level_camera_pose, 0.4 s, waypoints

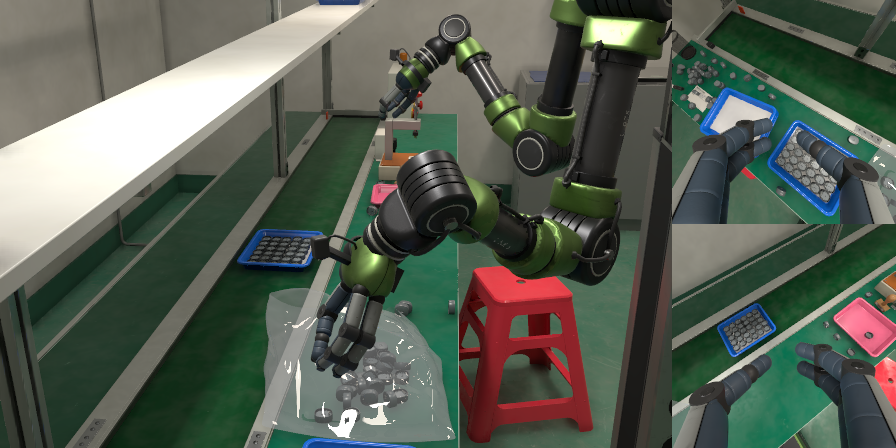R 121 385 1764, -46 80 38, 63 0 77, 26, tips 0 -22 145, 12 21 146, -12 21 147. L -18 463 770, -45 82 -36, -36 20 91, 26, tips 0 22 146, 12 -21 146, -12 -21 146. Base. Camera 749, -1 36 93, 100 2 0
R530596691454580538563500577026t500500500i500500500m500500500 L496616443455582464464520591026t500500500i500500500m500500500 B500500500

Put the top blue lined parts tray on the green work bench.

R530596691453580537563501578026 L502650429475587458481538591026t500499500i500501500
